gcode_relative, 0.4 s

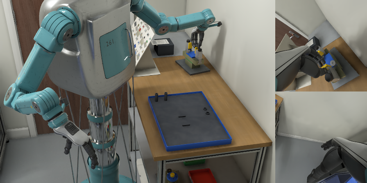R 287 -482 1093, 0 0 -100, 100 0 0, 96, tips 15 -12 123, 21 106 124, 4 106 125. L 208 718 1010, 8 -11 -99, 84 -53 13, 14, tips 16 -33 124, 24 -62 126, 7 -61 125. Base. Camera 910 -1150 1888, -44 73 -52, 86 51 -1

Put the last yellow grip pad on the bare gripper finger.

T2 G91 G1 X4.4 Y-18.6 Z47.8 A0.7 B-0.5 C-11.7 S14.9
